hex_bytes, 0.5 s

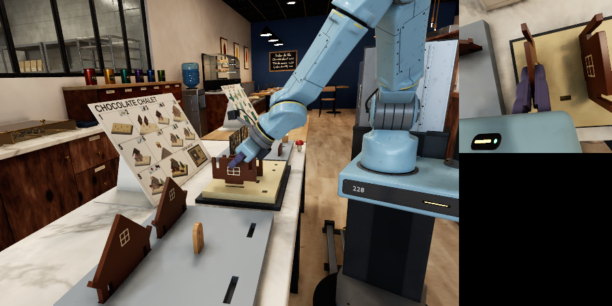R 3 216 683, -68 70 21, 29 0 96, 5. Base. Camera 1132, -1 27 96, 100 5 0

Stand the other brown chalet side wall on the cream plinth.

79D7FA85B800800800F17800800800
